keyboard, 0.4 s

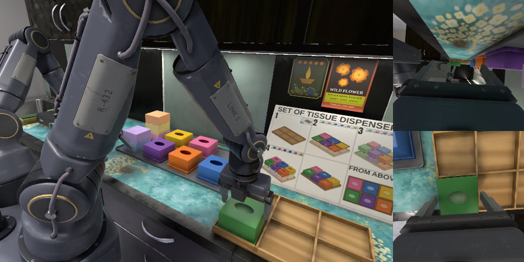R 142 384 458, 17 95 26, 84 0 -54, 105. L -298 392 758, 74 47 -48, 54 0 84, 110. Base. Camera 462, 1 36 93, 100 -3 0

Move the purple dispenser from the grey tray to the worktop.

R> a45 r22 w62 e1 z5
